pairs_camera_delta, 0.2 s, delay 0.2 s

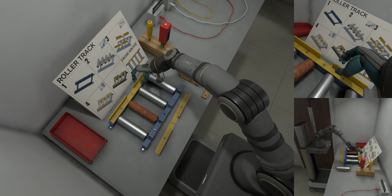R -40 -82 787, -25 60 76, -88 -48 8, 23, tips 13 21 104, 20 57 106, 5 57 105. Base. Camera 813, 0 -35 -94

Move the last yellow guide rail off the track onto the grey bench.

position x=-10 y=-6 z=+3 rotation rx=+0.6 ry=+0.4 rz=+0.3 grip=+1 thumb thumb_x=+1 thumb_y=+1 thumb_z=+0 index index_x=+0 index_y=+0 index_z=-1 middle middle_x=+0 middle_y=-1 middle_z=-1 | base forward=+0 left=+0 turn_left=+0.0
